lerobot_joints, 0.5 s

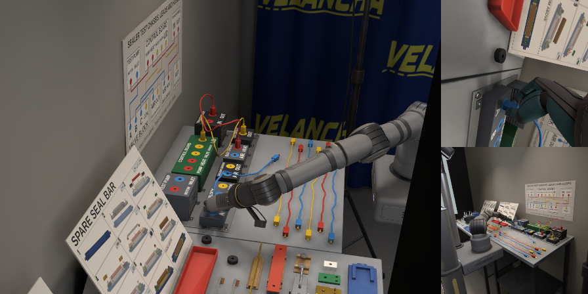R joints -57 82 -43 34 -18 56 24, 604 302 50, 25 -73 -63, 94 34 -3, 1, tips 11 31 104, 13 51 106, 6 38 53. Torso joints 575. Base. Camera 342 1757 969, 15 -88 -44, -98 -19 3
{"j1.pos": -57.1, "j2.pos": 81.7, "j3.pos": -42.6, "j4.pos": 34.5, "j5.pos": -18.3, "j6.pos": 55.8, "j7.pos": 24.4, "grip.pos": 2, "thumb_x.pos": 10.9, "thumb_y.pos": 30.6, "thumb_z.pos": 103.6, "index_x.pos": 12.9, "index_y.pos": 51.3, "index_z.pos": 105.6, "middle_x.pos": 5.8, "middle_y.pos": 37.5, "middle_z.pos": 52.6, "t1.pos": 575.0, "forward.pos": 0.0, "left.pos": 0.0, "turn_left.pos": 0.0}

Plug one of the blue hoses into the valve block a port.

{"j1.pos": -56.0, "j2.pos": 82.1, "j3.pos": -42.1, "j4.pos": 32.3, "j5.pos": -18.0, "j6.pos": 57.1, "j7.pos": 23.3, "grip.pos": 7, "thumb_x.pos": 11.2, "thumb_y.pos": 27.0, "thumb_z.pos": 104.1, "index_x.pos": 12.8, "index_y.pos": 54.2, "index_z.pos": 105.7, "middle_x.pos": 5.7, "middle_y.pos": 37.6, "middle_z.pos": 52.5, "t1.pos": 574.8, "forward.pos": 0.2, "left.pos": -0.2, "turn_left.pos": 0.0}
